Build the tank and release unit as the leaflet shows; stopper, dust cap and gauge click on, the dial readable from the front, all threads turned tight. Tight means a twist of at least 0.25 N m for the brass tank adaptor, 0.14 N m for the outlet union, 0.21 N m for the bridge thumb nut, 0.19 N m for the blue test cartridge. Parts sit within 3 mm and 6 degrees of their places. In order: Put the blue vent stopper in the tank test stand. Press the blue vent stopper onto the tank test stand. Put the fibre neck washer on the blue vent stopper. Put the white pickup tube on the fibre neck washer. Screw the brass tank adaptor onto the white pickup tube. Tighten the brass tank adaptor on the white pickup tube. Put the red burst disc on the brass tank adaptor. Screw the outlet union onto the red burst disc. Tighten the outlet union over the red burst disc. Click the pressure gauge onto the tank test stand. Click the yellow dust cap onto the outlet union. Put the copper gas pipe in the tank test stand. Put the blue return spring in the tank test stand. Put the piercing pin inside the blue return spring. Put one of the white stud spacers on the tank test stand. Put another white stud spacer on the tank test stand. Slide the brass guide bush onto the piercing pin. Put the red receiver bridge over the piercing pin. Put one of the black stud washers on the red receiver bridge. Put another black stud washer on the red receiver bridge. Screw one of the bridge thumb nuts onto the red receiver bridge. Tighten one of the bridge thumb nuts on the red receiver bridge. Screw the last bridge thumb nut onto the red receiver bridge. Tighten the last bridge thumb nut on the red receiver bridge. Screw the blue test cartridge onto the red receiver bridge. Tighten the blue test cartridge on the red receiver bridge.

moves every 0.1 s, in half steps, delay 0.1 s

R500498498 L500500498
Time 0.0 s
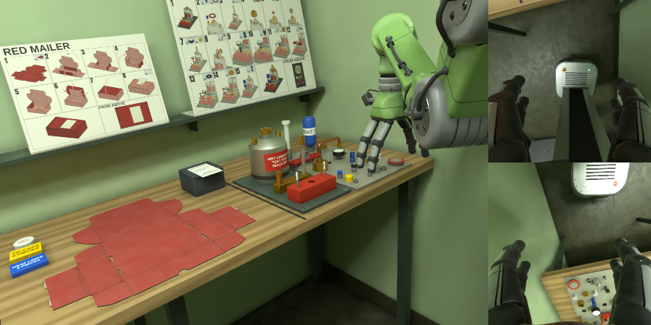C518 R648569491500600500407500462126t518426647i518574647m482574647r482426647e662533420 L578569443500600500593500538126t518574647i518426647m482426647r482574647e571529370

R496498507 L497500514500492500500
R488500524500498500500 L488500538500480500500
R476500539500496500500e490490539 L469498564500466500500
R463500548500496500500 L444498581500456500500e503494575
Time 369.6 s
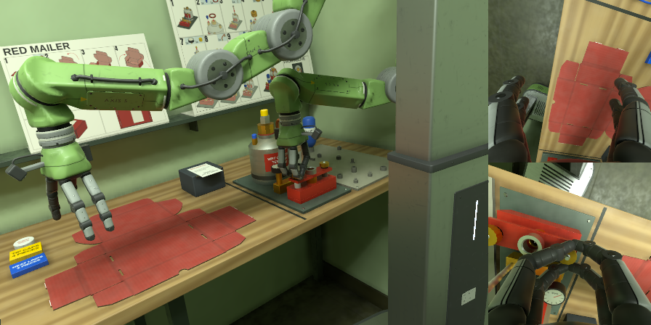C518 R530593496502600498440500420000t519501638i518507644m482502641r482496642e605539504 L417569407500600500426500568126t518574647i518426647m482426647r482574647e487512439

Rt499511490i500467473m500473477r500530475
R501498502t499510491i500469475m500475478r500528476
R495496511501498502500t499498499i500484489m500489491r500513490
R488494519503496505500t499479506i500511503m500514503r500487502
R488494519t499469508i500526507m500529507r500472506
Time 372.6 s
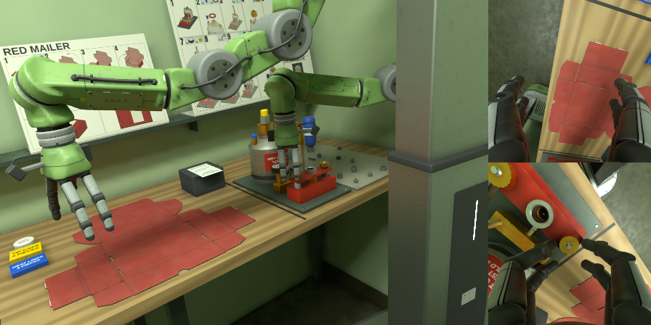C518 R526592497501600501491501400036t518474647i518525647m482526646r482474647e602538504 L417569407500600500426500568126t518574647i518426647m482426647r482574647e487512439

Rt500503500i500497500m500498500r500503500
Rt500509500i500492500m500492500r500509500
R502500499499502502500t500513500i500488500m500488500r500512500
Rt500512500i500488500m500488500r500512500
R504500499500502500500t500507497i500491497m500493497r500508497
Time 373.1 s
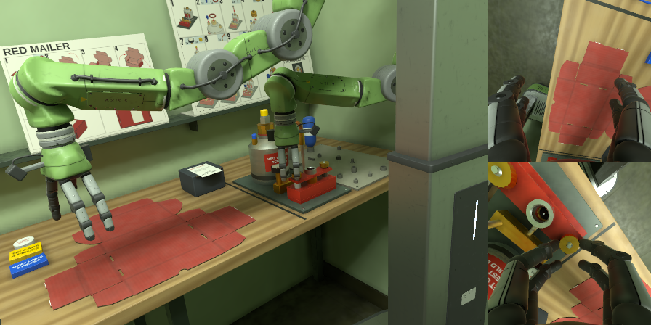C518 R526592497500600500490500400023t518481648i518520648m482517647r482483647e603538504 L417569407500600500426500568126t518574647i518426647m482426647r482574647e487512439

R502500499500502500500t500520489i500472486m500478488r500523487
Rt500531481i500458472m500466477r500534476
R502500499500502500500t500534480i500455469m500469478r500531477
Rt500534480
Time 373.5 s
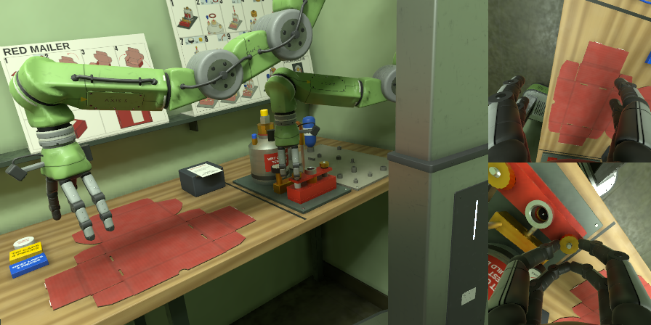C518 R526592497500600500489500401020t518482646i518518646m482505641r482496641e603538504 L417569407500600500426500568126t518574647i518426647m482426647r482574647e487512439

R502498499500502500500
hold
R502498499500504500500
hold
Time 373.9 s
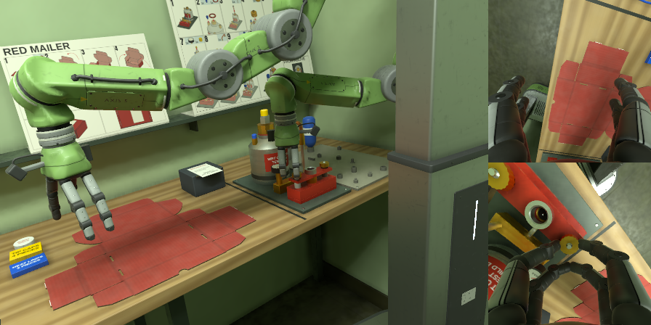C518 R526592497500600500488501401020t518482646i518518646m482505641r482496641e603538504 L417569407500600500426500568126t518574647i518426647m482426647r482574647e487512439

hold
R502498499500502500500
R502498501499510502500
R504498501499516502500
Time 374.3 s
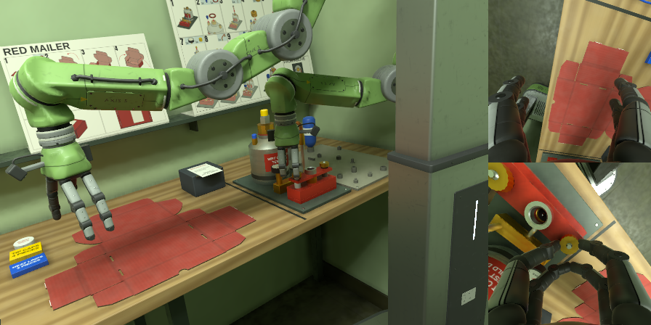C518 R526592497500600501485501401020t518482646i518518646m482505641r482496641e603538504 L417569407500600500426500568126t518574647i518426647m482426647r482574647e487512439

R503498503500520500500
R503498503500520500500
R502498501500516500500
R502498499500500500500
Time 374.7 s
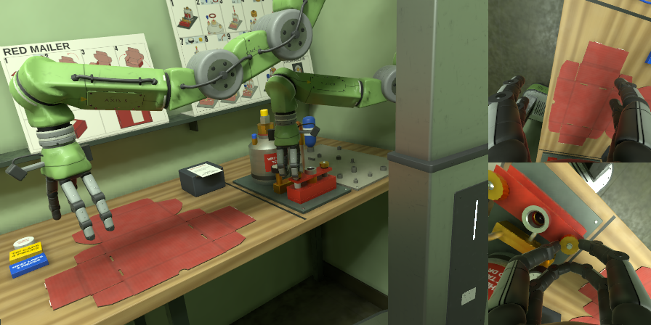C518 R526592498500600500473500404020t517482646i518518646m482505641r482496641e603538504 L417569407500600500426500568126t518574647i518426647m482426647r482574647e487512439

hold
hold
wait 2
R502498501500500500500t502531483i499458474m500473482r500527482
Rt501515494i500479491m500487493r500513493
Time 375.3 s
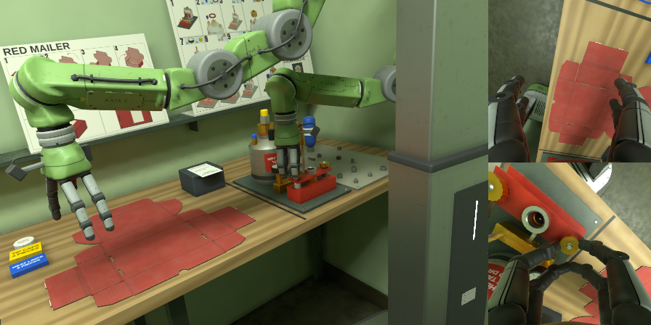C518 R526592498500600500475500403020t517482646i518518646m482505641r482496641e603538504 L417569407500600500426500568126t518574647i518426647m482426647r482574647e487512439

R502498501500500500500t500499500i500499500m500499500r500501500
Ri500501500m500501500r500499500
R502498499500500500500t500499500i500501500m500501500r500499500
Rt500499500i500501500m500501500r500499500
R502500501500498500500t500497500i500503500m500503500r500497500
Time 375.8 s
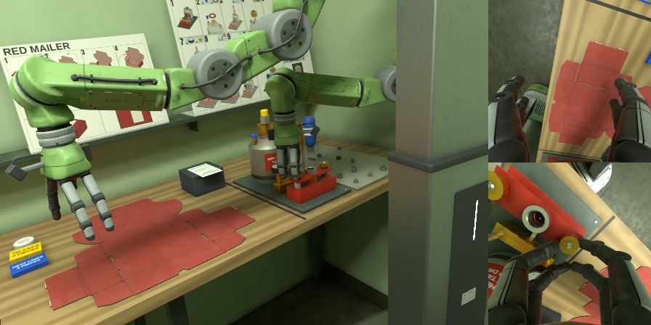C518 R526592498500600500476500403026t517479647i518521647m482508642r482493642e603538504 L417569407500600500426500568126t518574647i518426647m482426647r482574647e487512439

Rt501495499i500504499m500510502r500489502
Rt501496500i500503500m500513504r500486504
Rt501499500m500511504r500488504
Rm500507502r500492502
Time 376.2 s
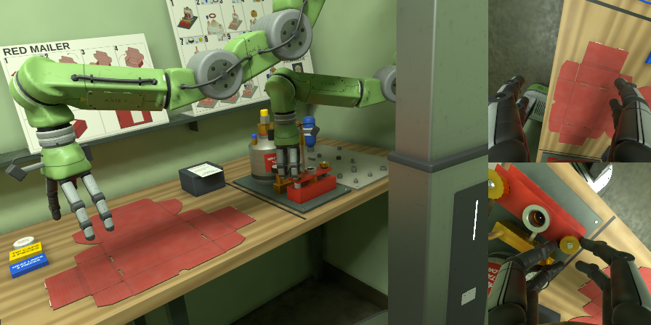C518 R526592498500600500477500403034t518475646i518524647m482520645r482480645e603538504 L417569407500600500426500568126t518574647i518426647m482426647r482574647e487512439

Rm500504501
R502494499t500498501i500502500m500505501r500495501
R504474501t500492501i500508500m500510501r500490501
R503450505500496500500t500491500i500510500m500511500r500489500
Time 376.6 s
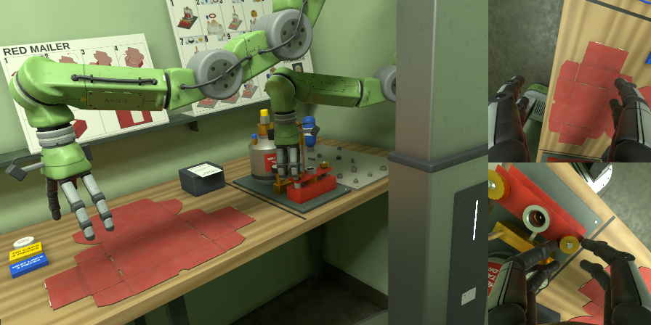C518 R526591498500600500477500403039t518472647i518527647m482527647r482473647e603538504 L417569407500600500426500568126t518574647i518426647m482426647r482574647e487512439

R502424521500490500500r500492500
R499408537500484500500
R501398561500476500500
R503398582500468500500
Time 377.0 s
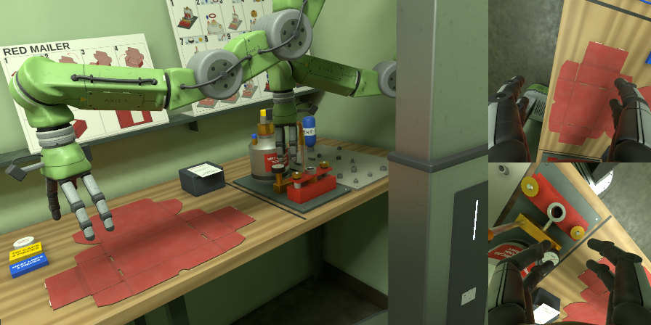C518 R526573505499600500487500401053t518466647i518535647m482534646r482466647e601533506 L417569407500600500426500568126t518574647i518426647m482426647r482574647e487512439

R508408602501462498500
R511420612502458499500
R519436620502456499500
R527452627502458499500
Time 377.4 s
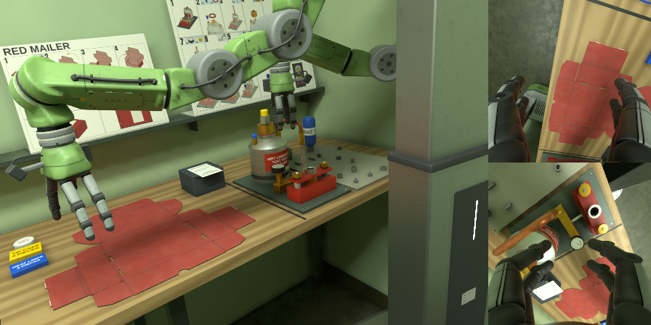C518 R528557527499600500516500401053t518466647i518535647m482535646r482466647e600521513 L417569407500600500426500568126t518574647i518426647m482426647r482574647e487512439

R537474630501462498500
R543492631501464498500
R550510629502468499500
R553520626502470501500
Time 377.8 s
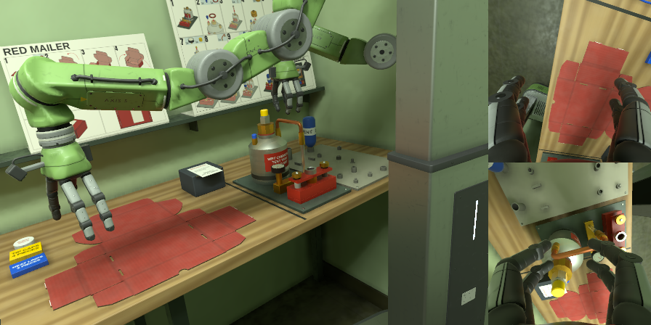C518 R535554553500600499540499409053t518466647i518535647m482535646r482466647e602516523 L417569407500600500426500568126t518574647i518426647m482426647r482574647e487512439

R556526623502472501500
R558528621502474501500
R558528621502474501500
R558530621502474501500
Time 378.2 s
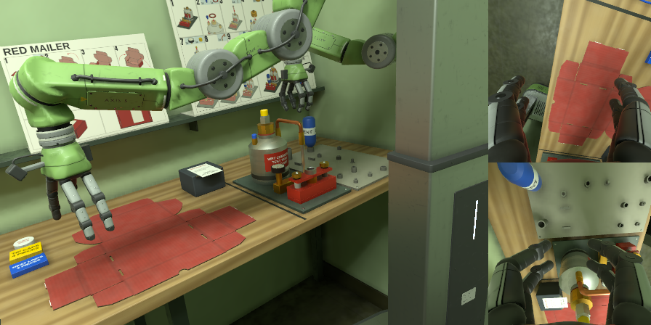C518 R546560579500600499557499418053t518466647i518535647m482535646r482466647e605517532 L417569407500600500426500568126t518574647i518426647m482426647r482574647e487512439

R556528623504474501500
R554526620504474501500
R546524607502474501500
R537522586502478501500
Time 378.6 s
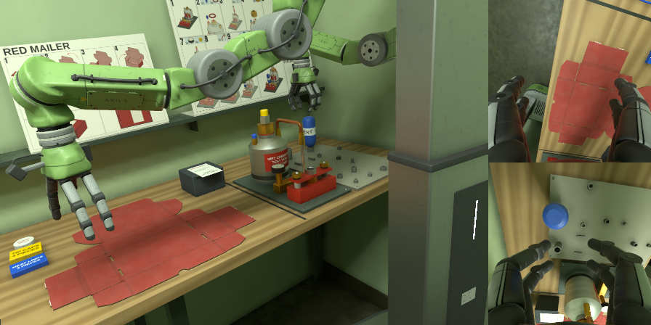C518 R556566603500600499572499430053t518466647i518535647m482535646r482466647e605515545 L417569407500600500426500568126t518574647i518426647m482426647r482574647e487512439

R523524557504486501500
R512526529504492501500
R505518510
hold
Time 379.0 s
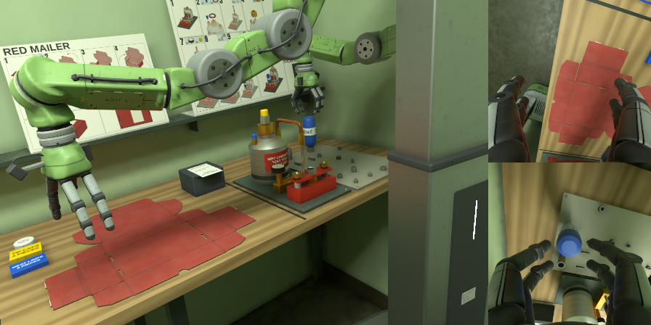C518 R559571611500600499577500436053t518466647i518535647m482535646r482466647e605515549 L417569407500600500426500568126t518574647i518426647m482426647r482574647e487512439

hold
R502498499
hold
hold
R502514499
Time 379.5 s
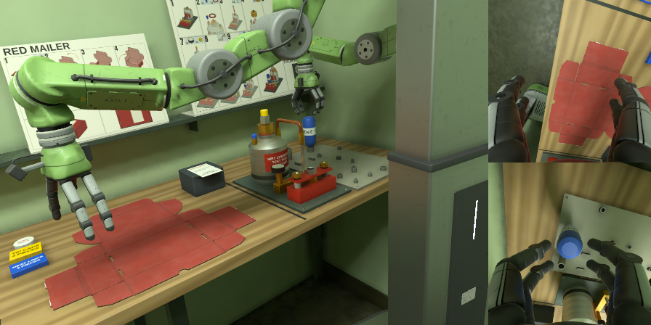C518 R559571611500600500577500436053t518466647i518535647m482535646r482466647e605515549 L417569407500600500426500568126t518574647i518426647m482426647r482574647e487512439

R501532496
R501548496
R502550499
R502540499
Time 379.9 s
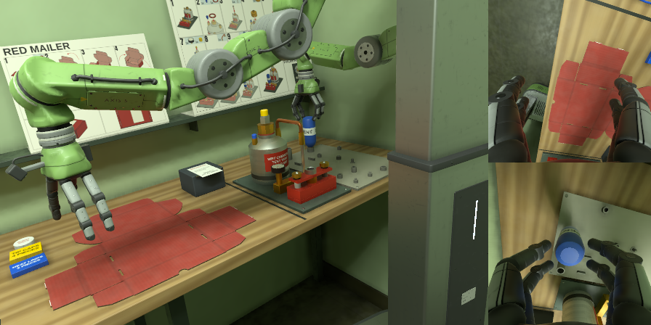C518 R559580611500600500577500436053t518466647i518535647m482535646r482466647e605518549 L417569407500600500426500568126t518574647i518426647m482426647r482574647e487512439

R502524499
R502510499
hold
hold
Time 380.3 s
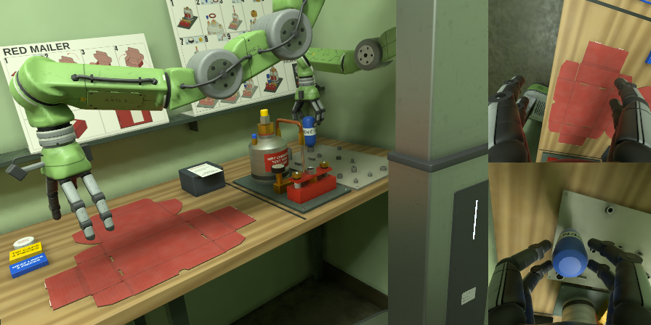C518 R559583611500600500577500436053t518466647i518535647m482535646r482466647e605520549 L417569407500600500426500568126t518574647i518426647m482426647r482574647e487512439

hold
hold
hold
R504498499
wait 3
Rt500506500i500494500m500495500r500506500
Rt500511500i500488500m500489500r500511500
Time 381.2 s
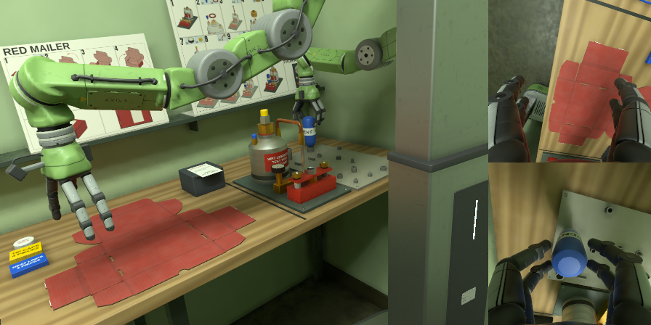C518 R559583611500600500577500436051t518467647i518534647m482534647r482467647e605520549 L417569407500600500426500568126t518574647i518426647m482426647r482574647e487512439

Rt500511500i500488500m500488500r500512500
R502500499500498500500t500505499i500492499m500493499r500507499
Rt500515495i500478492m500479493r500522492
Rt500525489i500465483m500466484r500536483
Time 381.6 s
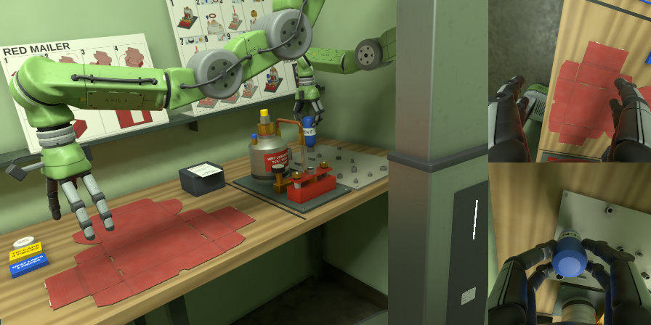C518 R559583611500600500577500436031t518477646i518524647m482524646r482475646e605520549 L417569407500600500426500568126t518574647i518426647m482426647r482574647e487512439

R502498499500498500500t500525489i500464482m500465483r500537482
Rt500522490i500467484m500468485r500534484
Rt500520492i500469486m500470487r500532486
R502494499500498500500t500519492r500531486
R502472494i500470487m500471488r500530487
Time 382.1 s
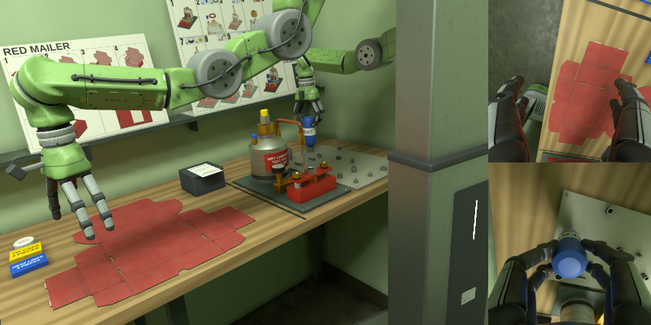C518 R559583611500600500578500437028t519479645i518523646m482523646r482476646e605520549 L417569407500600500426500568126t518574647i518426647m482426647r482574647e487512439

R500450485500492500500t499518493
R497442453502472501500i500471487m500472488
R492446412500448500500t499517493
R491452381498430499500
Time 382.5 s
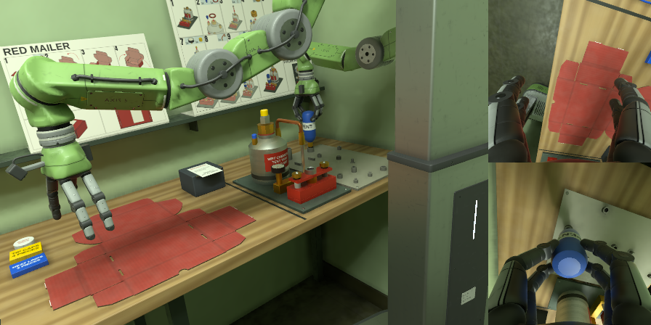C518 R559575605500600501585501448028t519479645i518523646m482523646r482476646e608519542 L417569407500600500426500568126t518574647i518426647m482426647r482574647e487512439

R493458367498422499500
R497464360498418499500
R497464360498418499500
R497464362499418498500
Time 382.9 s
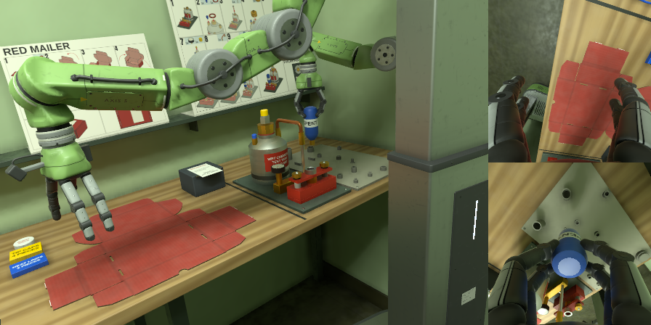C518 R557567578499600501600501500028t519479645i518523646m482523646r482476646e615519525 L417569407500600500426500568126t518574647i518426647m482426647r482574647e487512439

R497464362499418498500
R493466360498418499500
R487468359498418499500e527496458
R479472358496418499500e513500469
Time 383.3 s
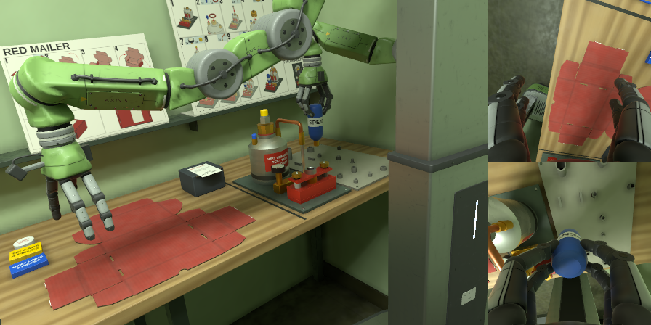C518 R556560550499600501584500554028t519479645i518523646m482523646r482476646e623517513 L417569407500600500426500568126t518574647i518426647m482426647r482574647e487513439

R470476360496416499500i501472488r501529488e500498477
R461482362498414499500e487488481
R458492367499414498500i501472488m501472488r501530487e476490483
R459500386498424499500e467492484
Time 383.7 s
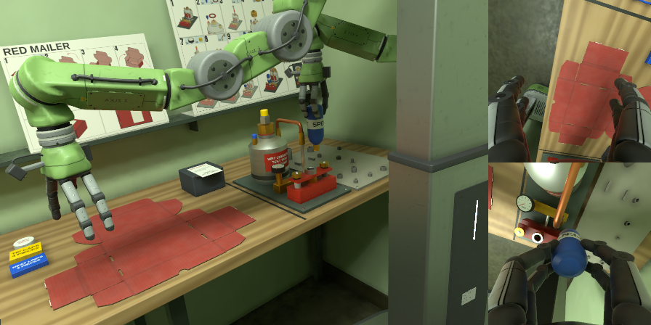C518 R549556522500600501539499592028t519479645i518523646m482523646r482476646e622516508 L417569407500600500426500568126t518574647i518426647m482426647r482574647e487512439

R462508408498438499500
R476518441498460501500
R487522467498478501500
R498516487
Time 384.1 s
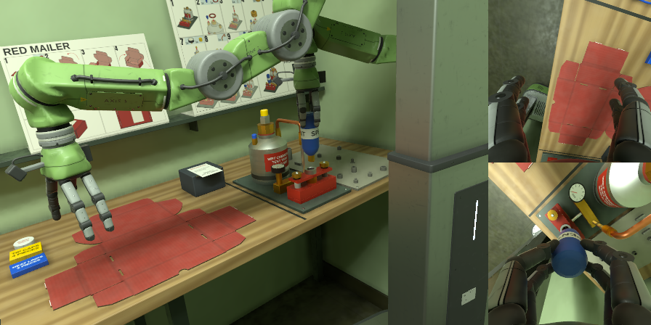C518 R542559505500600501503499600028t519479645i518523646m482523646r482476646e617516506 L417569407500600500426500568126t518574647i518426647m482426647r482574647e487513439

hold
R502498501
Rt499517494i501472488m501472488r501530487
Ri501472488m501472488r501530487
